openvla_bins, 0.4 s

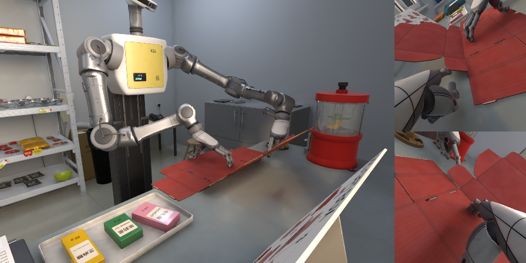R 53 137 925, -2 96 26, 91 13 -40, 104, tips 6 -39 115, 25 142 112, 7 142 112, -12 143 108. L 356 93 1012, 5 94 33, 43 -32 84, 0, tips 29 -91 94, 27 -155 104, 5 -44 70, -11 -41 63. Base. Camera 1165, 0 -97 -25

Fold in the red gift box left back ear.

128 128 128 128 128 128 255 128 128 128 128 128 128 127 129 128 128 128 128 87 103 130 132 119 123 0 128 128 128 131 129 130 128 128 128 128 128 128 128 128 128
